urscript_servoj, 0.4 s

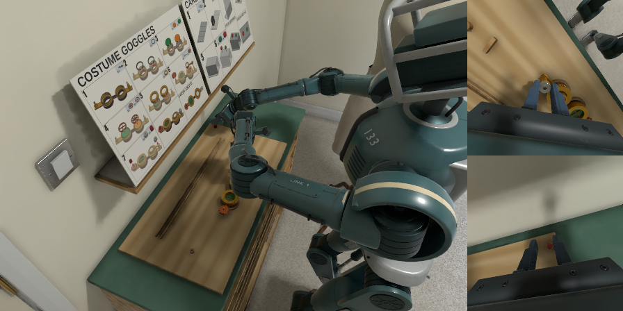R joints 55 41 -71 70 34 -40 -132, 671 -314 62, 71 -4 -70, -5 -100 0, 31. L joints 79 -8 -102 61 86 -76 105, 461 -100 72, -1 0 -100, -57 82 0, 22. Torso joints 443. Base. Camera 196 625 911, 27 -65 -71, -92 -39 0
servoj([0.9621, 0.7224, -1.2331, 1.2192, 0.5938, -0.7028, -2.2958]) # right
rq_move(183) # right
servoj([1.3777, -0.1349, -1.7778, 1.0689, 1.4970, -1.3221, 1.8338]) # left
rq_move(204) # left
set_torso([0.443])
set_base([0.000, 0.000, 0.0000])

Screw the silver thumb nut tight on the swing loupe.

servoj([0.9618, 0.7219, -1.2333, 1.2170, 0.5949, -0.7007, -2.2968]) # right
servoj([1.3853, -0.1412, -1.7926, 1.0640, 1.5087, -1.3154, 0.9302]) # left
rq_move(211) # left
